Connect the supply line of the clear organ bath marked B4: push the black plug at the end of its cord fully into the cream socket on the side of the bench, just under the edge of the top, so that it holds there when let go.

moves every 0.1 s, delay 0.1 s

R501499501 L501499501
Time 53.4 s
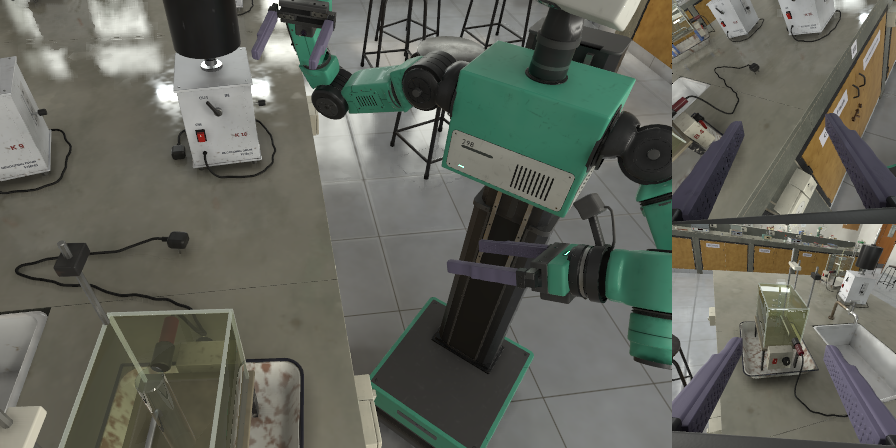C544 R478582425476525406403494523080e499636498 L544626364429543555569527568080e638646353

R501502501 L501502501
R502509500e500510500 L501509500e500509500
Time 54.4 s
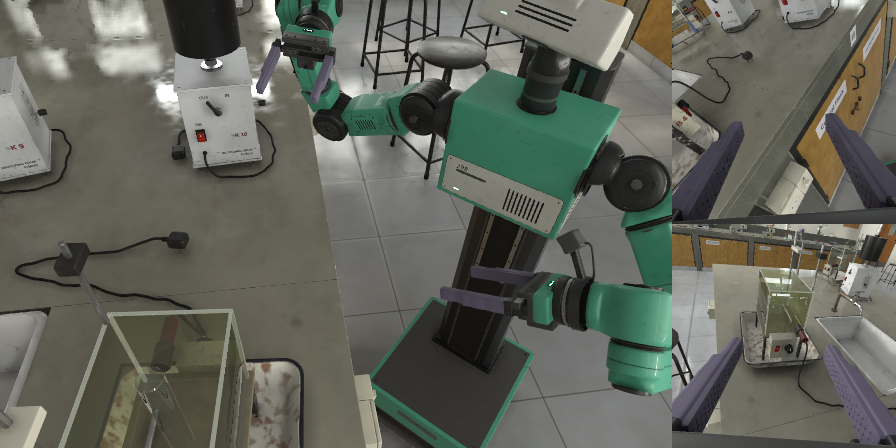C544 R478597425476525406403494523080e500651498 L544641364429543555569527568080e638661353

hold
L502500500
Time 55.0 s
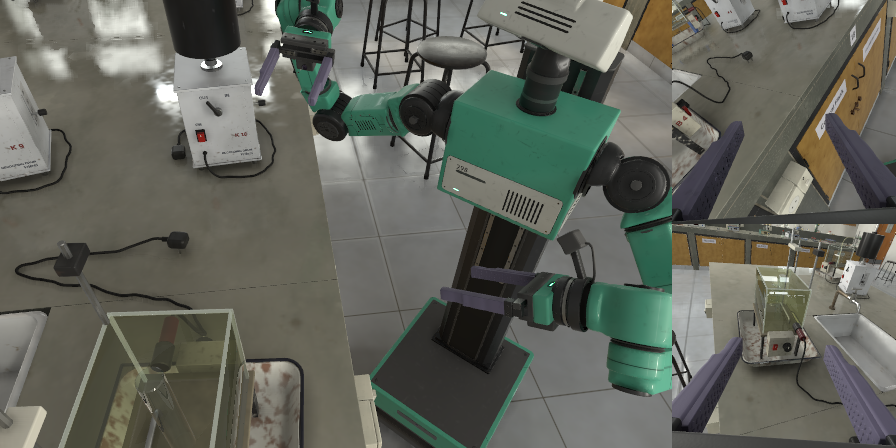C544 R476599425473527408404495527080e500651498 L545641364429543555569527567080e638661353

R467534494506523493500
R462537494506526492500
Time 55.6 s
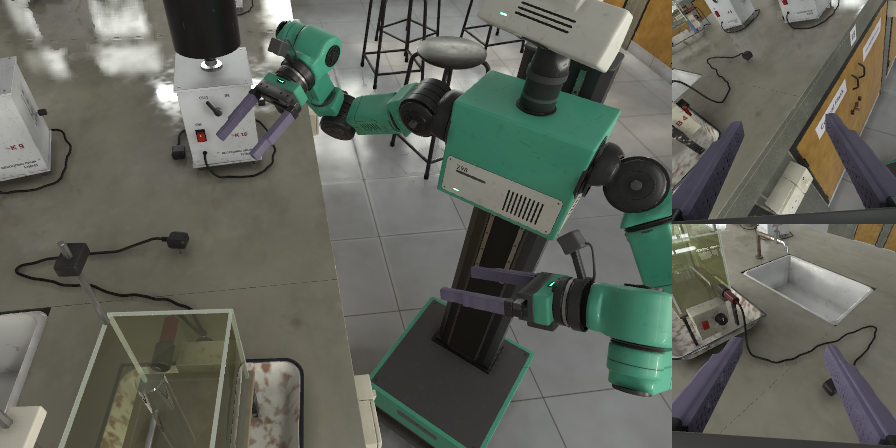C544 R453622421437544436430504571080e503653501 L545641364429543555569527568080e638661353

R464539500504526494500
R465540501504525495500
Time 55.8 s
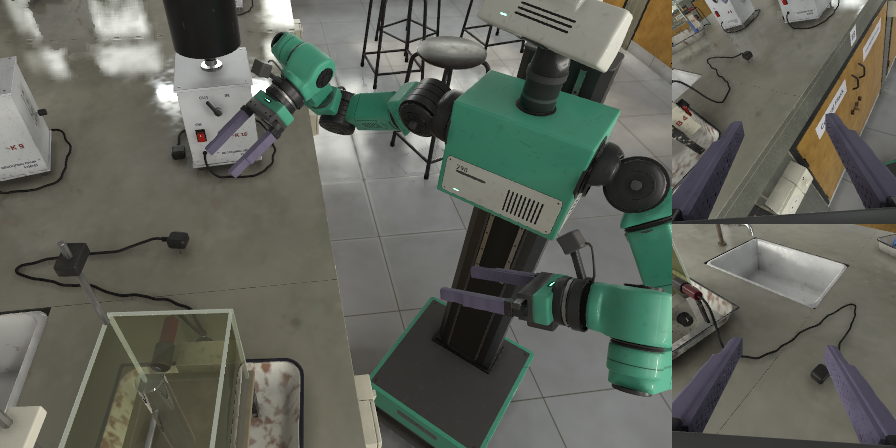C544 R445630421429549449444505583080e502651502 L544641364429543555569527568080e638661353

R466541502503525495500
R467542503503524496500
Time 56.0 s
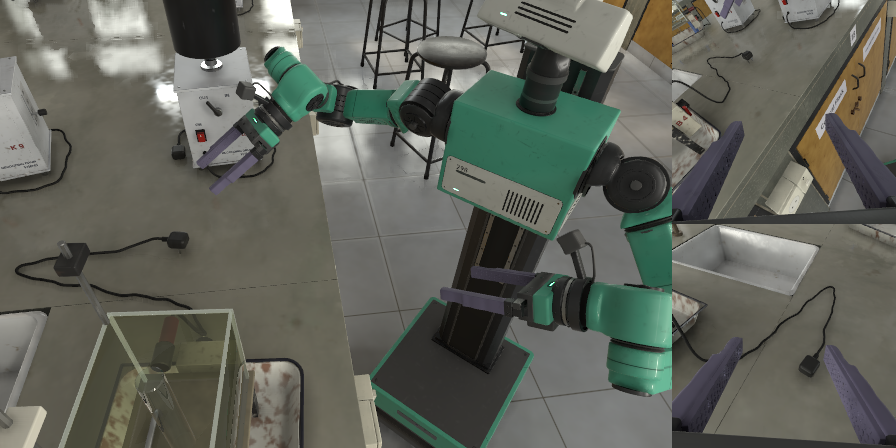C544 R437639421423553464460504592080e500647502 L545641364429543555569527568080e638661353

R470541504503523498500 L501499501
R473540506503522499500
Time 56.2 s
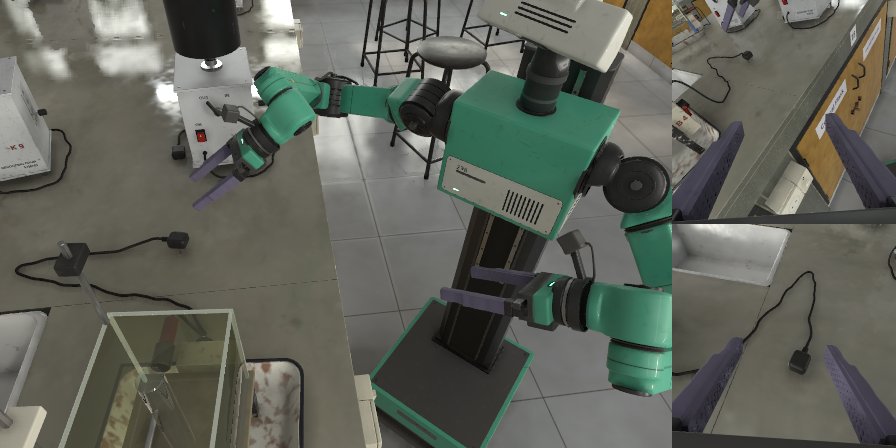C544 R430648422420556479477503597080e497640501 L544641364429543555569527568080e638661353

R477536508502519500500e485436481
R482531509501516501500e489444474
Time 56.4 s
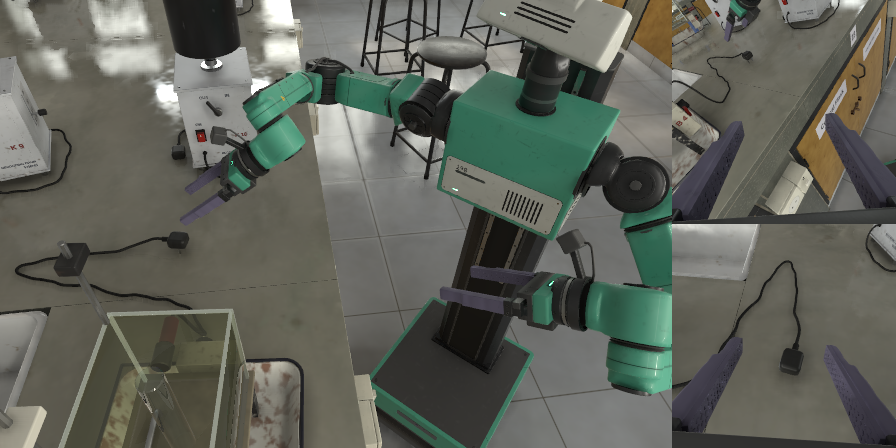C544 R424657423418557493492501600080e493629498 L544641364429543555569527568080e638661353

R487528506501513501500e490460468
R491520504501509501500
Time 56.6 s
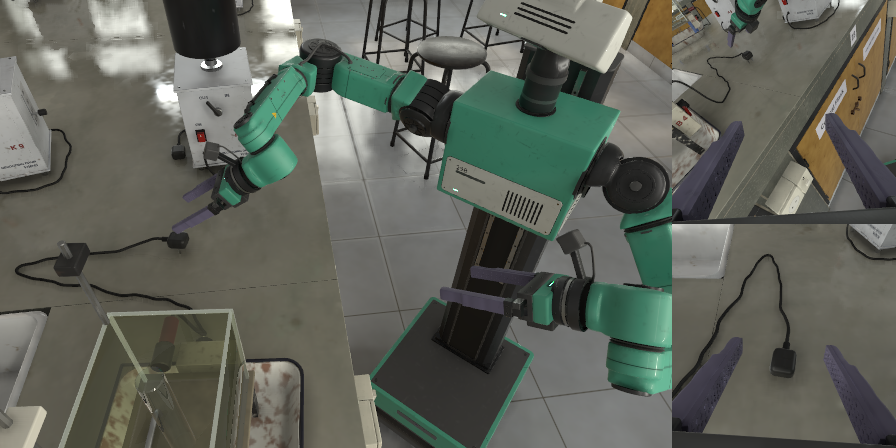C544 R420663424417556502503501600080e491617493 L544641364429543555569527568080e638661353

R496510502500504501500
hold
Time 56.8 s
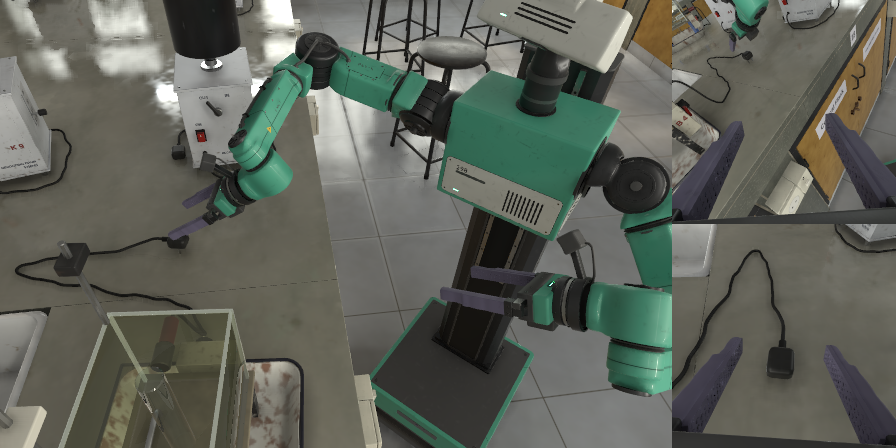C544 R418667425417555507508500600080e489611487 L544641364429543555569527568080e638661353

hold
R502498501
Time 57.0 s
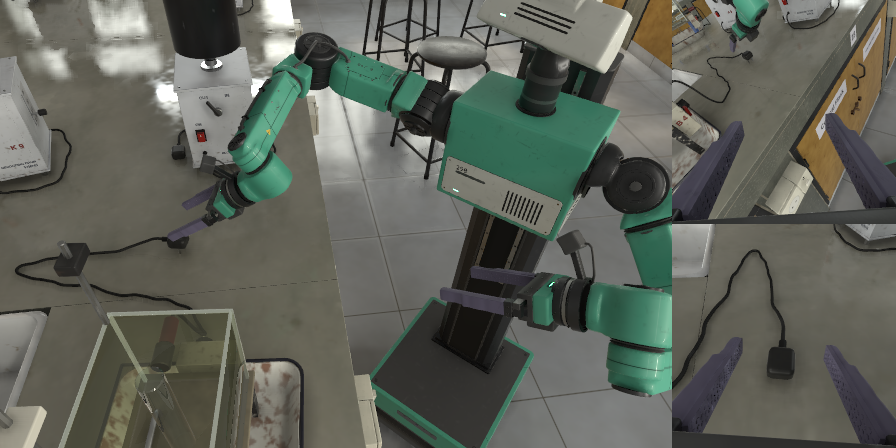C544 R418668425417555507509500600080e489611487 L544641364429543555569527568080e638661353

hold
hold
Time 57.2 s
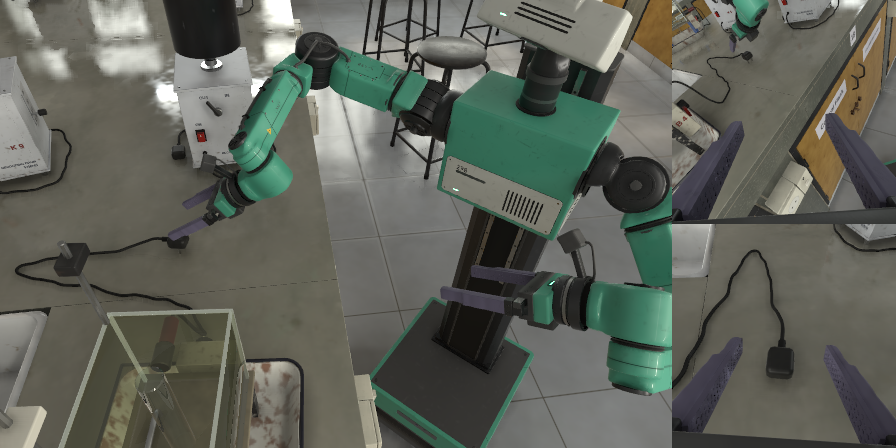C544 R419667425417555507509500600080e489611487 L545641364429543555569527568080e638661353

R502498500
hold
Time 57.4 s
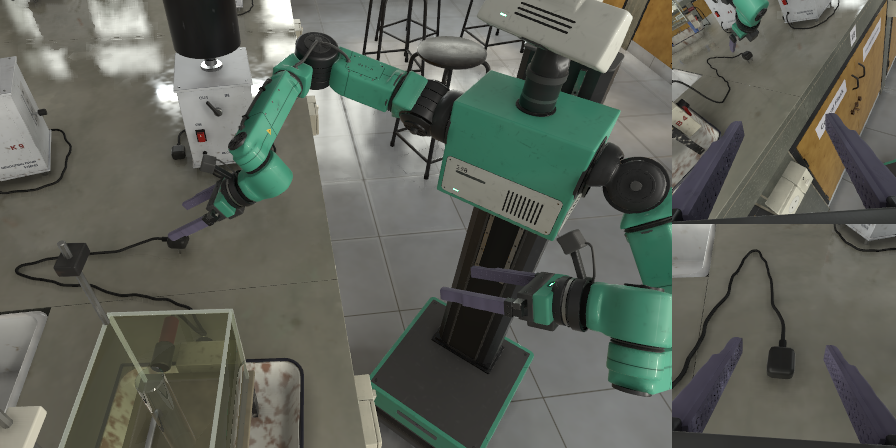C544 R419667425417555507509500600080e489611487 L544641364429543555569527568080e638661353

hold
hold
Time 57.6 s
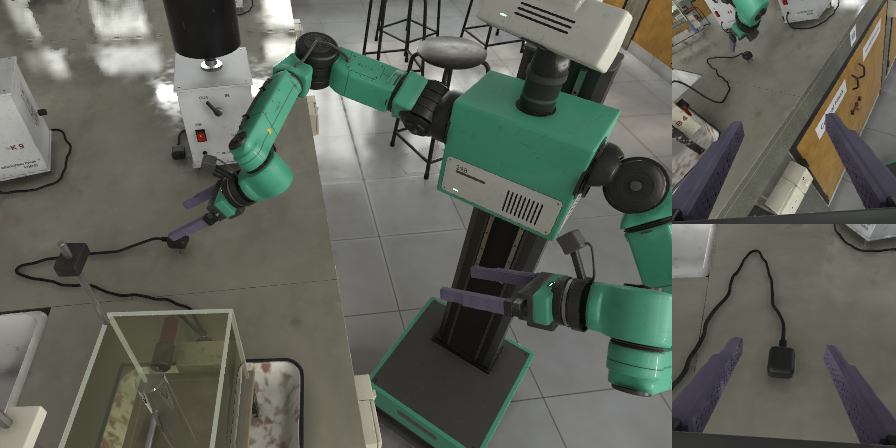C544 R419667425417555507508500600080e489611487 L544641364429543555569527568080e638661353

R497509501500501501478
R493519501501501502500
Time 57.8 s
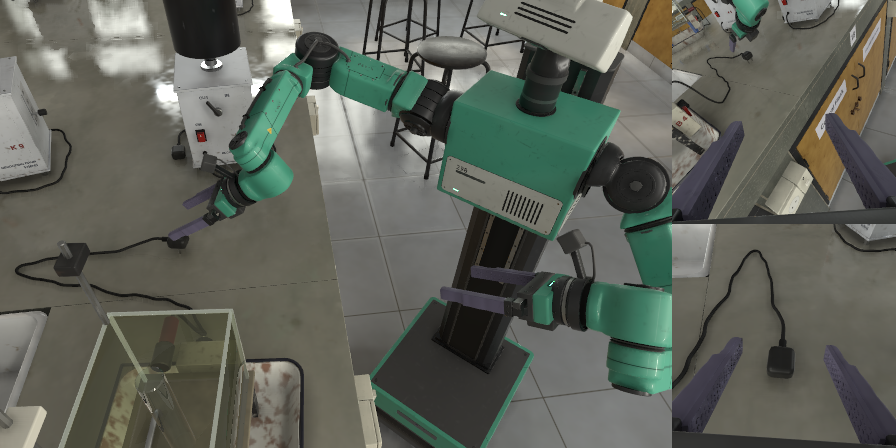C544 R419667425417555507509500600080e489611487 L545641364429543555569527567080e638661353

R491523501501501502500
R491522501
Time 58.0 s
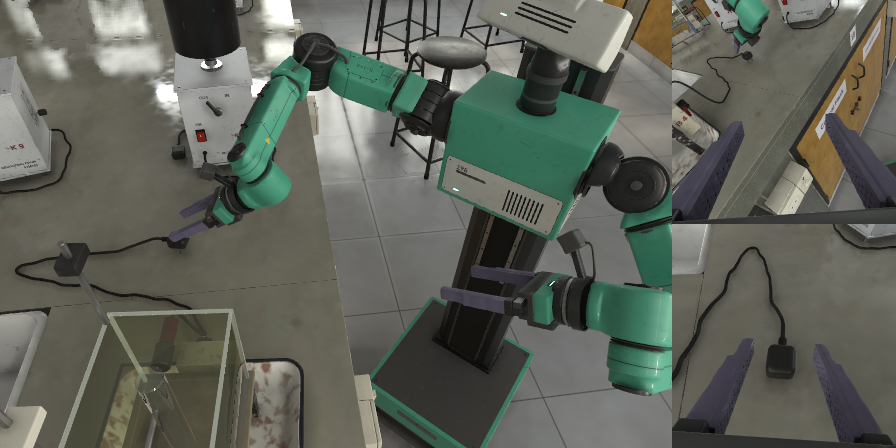C544 R417673425416554508509499600058e488610484 L545641364429543555569527568080e638661353

R492519502500501501500
R495515502
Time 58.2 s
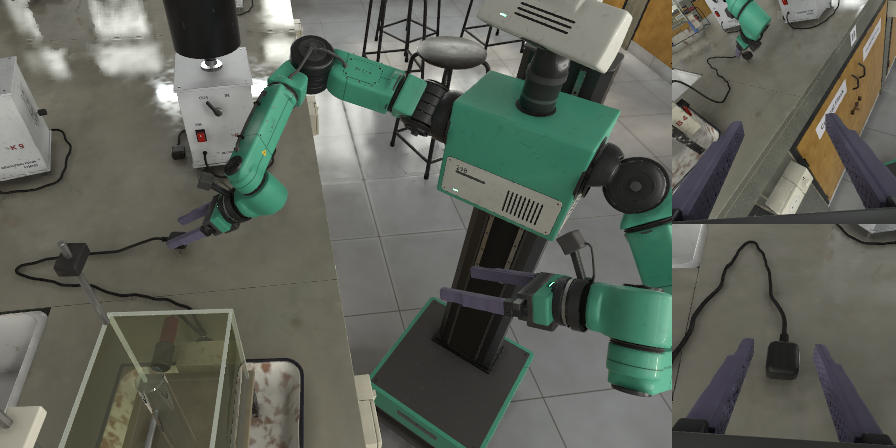C544 R414677425416553509510499599058e487610480 L544641364429543555569527568080e638661353

R497510501
R499506501
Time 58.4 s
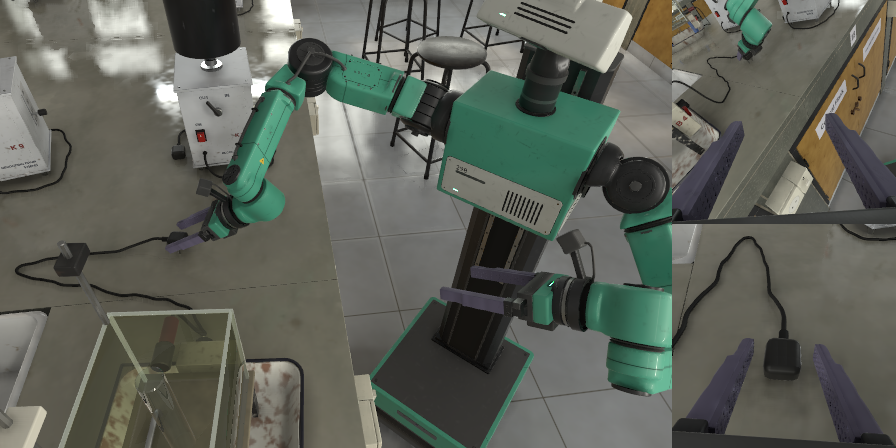C544 R413681425415553510511499599058e486611478 L544641364429543555569527568080e638661353

R500502501
hold
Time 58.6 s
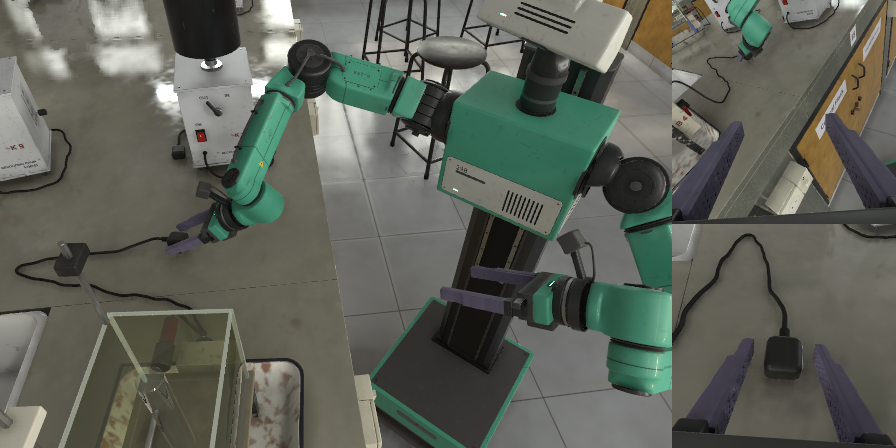C544 R413682425415553509511499599058e486611477 L544641364429543555569527568080e638661353

hold
R501499501500500500460
R501499501500500500460
R501499501500500500460
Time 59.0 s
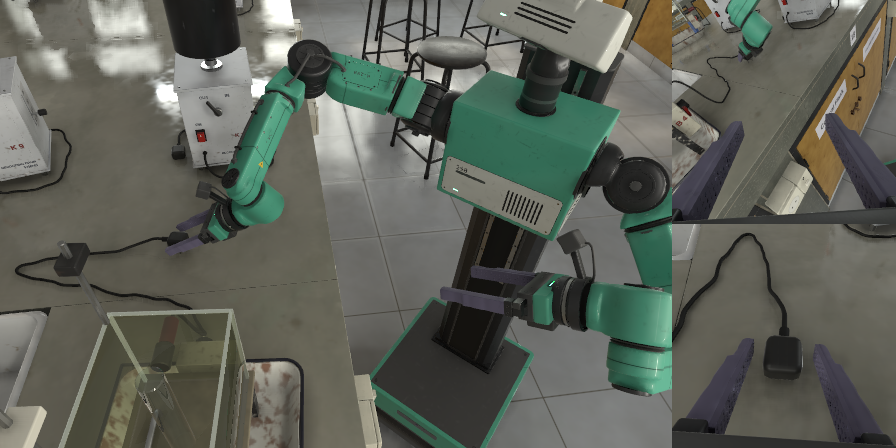C544 R413682425416553509511499599058e486611477 L545641364429543555569527568080e638661353

R501499501500500500460
R501499500500500500490
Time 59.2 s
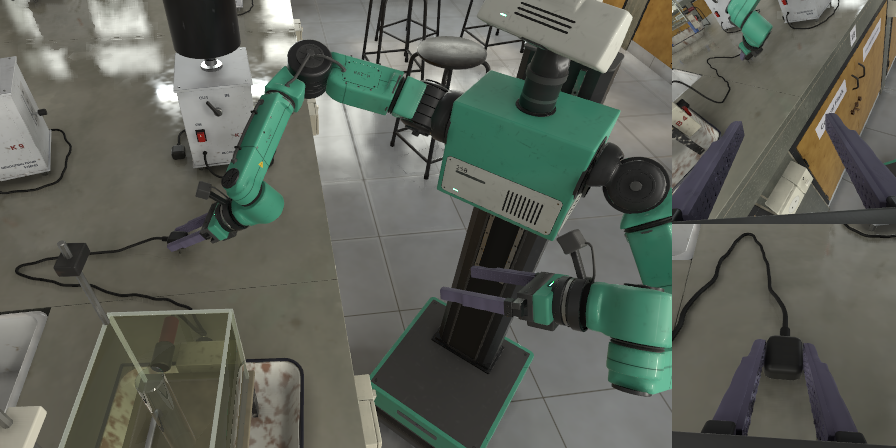C544 R413682425416553509511499599035e486611477 L544641364429543555569527568080e638661353

R501499500500500500490
R501497500500500500490
